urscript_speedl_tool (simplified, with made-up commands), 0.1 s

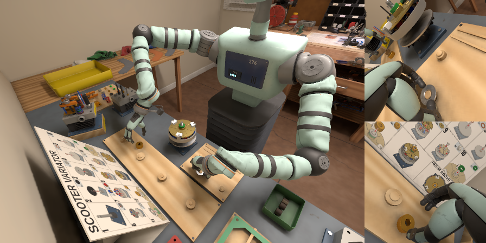R -214 516 495, 0 100 0, -75 0 -66, 45, tips 13 10 105, 20 69 106, 5 68 106. L 48 574 351, 0 100 0, 72 0 -70, 16, tips 14 -19 91, 14 -57 91, 5 -37 56. Base. Camera 580, -2 66 75, 100 4 0

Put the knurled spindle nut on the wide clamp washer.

right: speedl(in_tool([0.001, 0.005, 0.003, 0.05, -0.01, 0.08]), a=5)
right: rq_move(110)
right: set_thumb([0.000, 0.000, 0.000])
right: set_index([0.000, 0.000, 0.000])
right: set_middle([0.000, 0.000, 0.000])
left: speedl(in_tool([0.000, 0.000, 0.000, 0.00, 0.00, 0.00]), a=5)
left: rq_move(217)
left: set_thumb([0.000, 0.000, 0.000])
left: set_index([0.000, 0.000, 0.000])
left: set_middle([0.000, 0.000, 0.000])
set_base([0.000, 0.000, 0.00])
